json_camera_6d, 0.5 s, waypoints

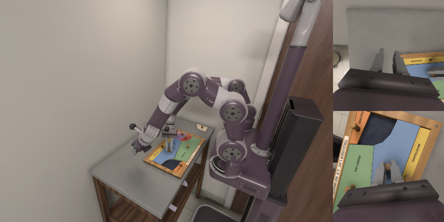R 16 236 1011, -4 100 -2, -100 -4 3, 17. L -155 209 857, -42 58 70, 68 -31 66, 27. Base. Camera 691, 3 -90 -44
{"right": {"position": [0.016, 0.236, 1.011], "rotation": [-0.025, -0.025, -0.999, -0.999, -0.037, 0.026], "gripper": 0.017}, "left": {"position": [-0.155, 0.209, 0.857], "rotation": [-0.599, -0.756, 0.264, 0.682, -0.308, 0.663], "gripper": 0.027}, "base": [0.000, 0.000, 0.000]}

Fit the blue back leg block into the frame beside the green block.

{"right": {"position": [0.016, 0.238, 1.012], "rotation": [-0.026, -0.024, -0.999, -0.999, -0.039, 0.027], "gripper": 0.032}, "left": {"position": [-0.155, 0.209, 0.857], "rotation": [-0.599, -0.756, 0.264, 0.682, -0.308, 0.663], "gripper": 0.027}, "base": [0.000, 0.000, 0.000]}
